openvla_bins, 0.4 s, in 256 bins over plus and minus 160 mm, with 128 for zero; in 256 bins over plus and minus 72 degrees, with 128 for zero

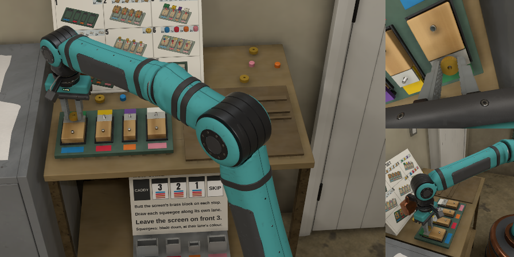R -320 -38 1727, 0 73 69, -100 -7 7, 24. Camera 1211, -1 -73 -69

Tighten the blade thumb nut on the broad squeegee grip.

128 128 128 129 190 186 0
